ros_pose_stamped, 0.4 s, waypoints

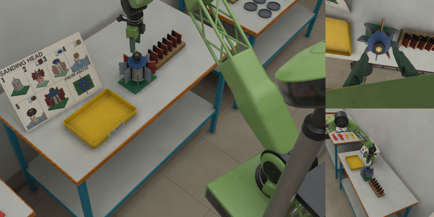R 976 18 217, -1 0 -100, 65 -76 -1, 64. Base. Camera -320 775 1506, 53 -38 -76, -56 -83 3
pose: {position: {x: 0.9760, y: 0.0181, z: 0.2168}, orientation: {x: -0.937, y: -0.349, z: 0.003, w: 0.002}}
gripper: {position: 0.0642}
base: {forward: 0.0000, left: 0.0000, turn_left: 0.000}

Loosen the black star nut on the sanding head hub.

pose: {position: {x: 0.9714, y: 0.0174, z: 0.2054}, orientation: {x: -0.937, y: -0.349, z: 0.002, w: 0.001}}
gripper: {position: 0.0582}
base: {forward: 0.0000, left: -0.0002, turn_left: 0.000}
